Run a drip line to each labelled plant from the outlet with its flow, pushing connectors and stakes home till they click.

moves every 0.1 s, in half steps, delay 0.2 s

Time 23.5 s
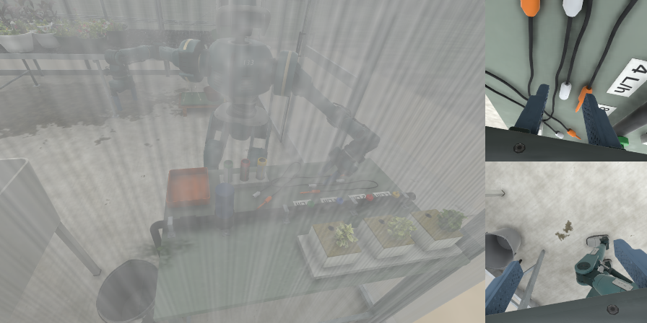C538 R368627513500600500524500597110e395581583 L589647413451587493513500401041e622618490

L488502497500498500500
L470508493500494500500
L458520492500492500500
L458528492500492500500
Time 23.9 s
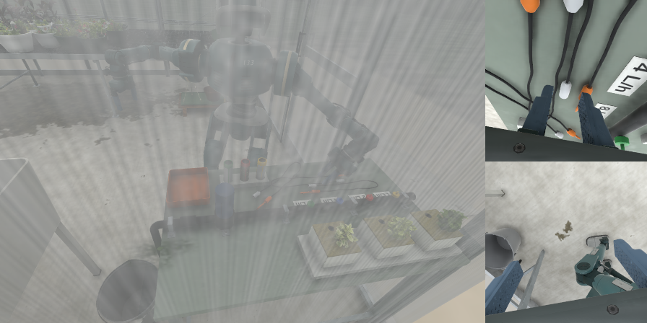C538 R369627513500600500524500597110e395581583 L587647413451587493515500401027e622618490

L472532494500494500500
L486528496
L496520500
hold
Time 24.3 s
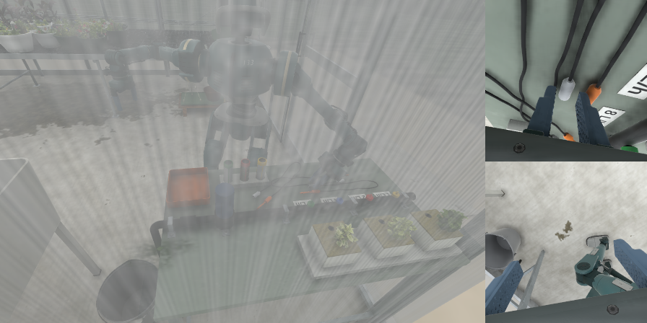C538 R369627513500600500524500597110e395581583 L580652412451587491519500402025e619621489

hold
R500500500
hold
hold
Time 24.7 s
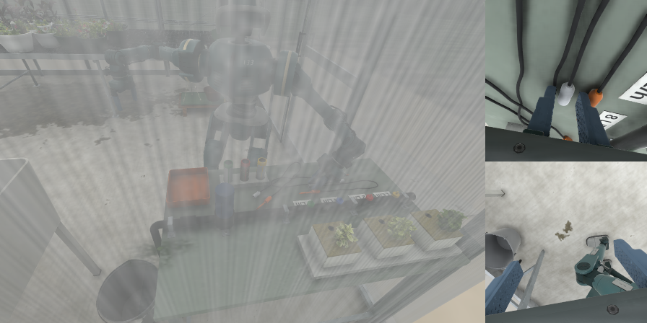C538 R369627513500600500524500597110e395581583 L580654411451587490519500402025e619622490

hold
L500502500500500500475
L500500500
hold
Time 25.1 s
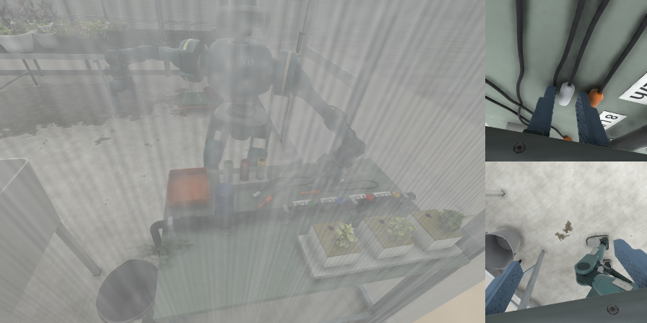C538 R368627513500600500524500597110e395581583 L580654411451586490519500402025e619622490

hold
hold
L500500500
hold
